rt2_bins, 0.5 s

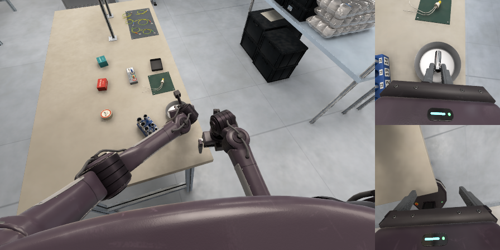R 413 -163 59, 0 0 -100, 0 -100 0, 110. L 641 -32 33, 63 14 -76, 21 -98 0, 18. Camera 123 -10 746, 52 -7 -85, -13 -99 0

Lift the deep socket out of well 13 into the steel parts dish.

0 128 128 128 128 128 128 0 125 128 120 128 128 128 224
